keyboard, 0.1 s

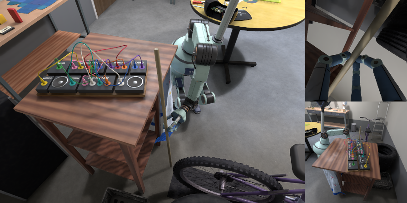R 46 908 535, -63 5 -77, 77 -5 -64, 9, tips 0 -23 146, 3 5 145, -8 5 143. Base. Camera 1478, -4 77 63, 100 5 0

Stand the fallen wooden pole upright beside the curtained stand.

> a1 x9
